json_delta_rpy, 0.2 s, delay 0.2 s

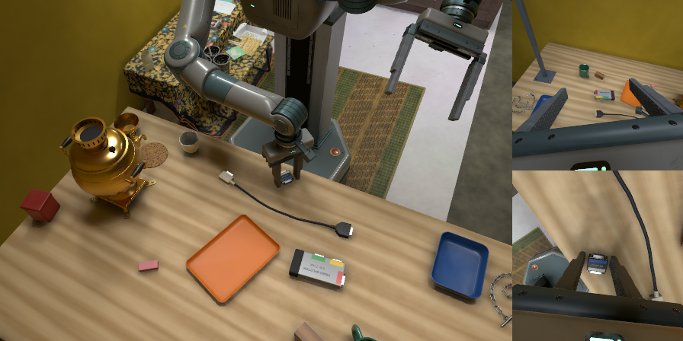R 476 278 15, 0 0 -100, 87 -50 0, 51. L 403 539 399, 84 11 -53, 30 -91 29, 128. Camera 1051 617 988, -46 -36 -81, -57 82 -4

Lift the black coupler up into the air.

{"right": {"position": {"x": -0.1, "y": -0.2, "z": 0.2}, "grip": 0.23}}
